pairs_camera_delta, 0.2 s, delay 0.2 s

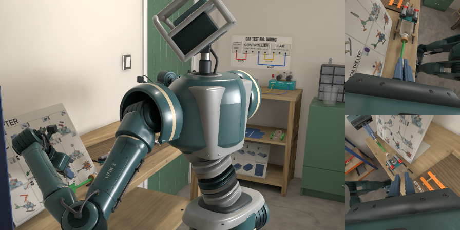R -144 20 1423, -58 78 -24, -59 -21 78, 12. L -318 182 1148, 30 53 79, 90 11 -42, 2. Base. Camera 1423, 2 -97 -24

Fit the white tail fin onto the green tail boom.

R: rotation rx=-0.1 ry=-0.1 rz=-0.1 | L: position x=-1 y=+9 z=+2 rotation rx=+0.0 ry=+0.0 rz=+0.0 grip=+1 | base forward=+0 left=+0 turn_left=+0.0
